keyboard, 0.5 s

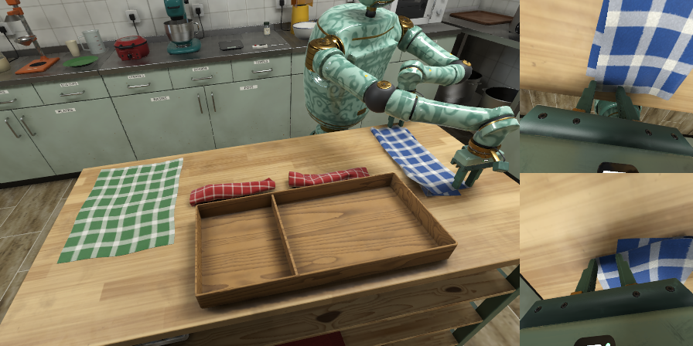R 588 591 627, 1 100 1, -99 1 -16, 33. L 527 592 1002, 0 100 1, -99 0 -12, 36. Base. Camera 606, -4 63 77, 100 6 0

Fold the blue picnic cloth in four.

R> a1 x4 L> a1 x15
